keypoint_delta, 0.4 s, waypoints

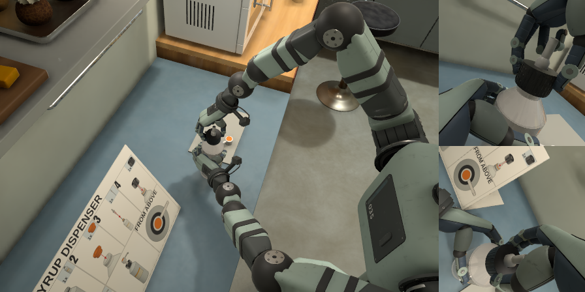R 33 791 656, 17 99 0, -98 17 -6, 38, tips 12 12 104, 20 64 105, 5 63 105, -8 35 48. L 35 860 655, 28 33 90, 96 0 -29, 65, tips 12 -1 105, 18 -79 106, 3 -79 105, -11 -79 102. Base. Camera 989, 5 79 61, 100 -7 0

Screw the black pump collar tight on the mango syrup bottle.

R507501517457503432516498506t503526494i499488498m500489497r500500499 L500500500486500505515500496t501475499i500514501m500508500r500504500 B500500500
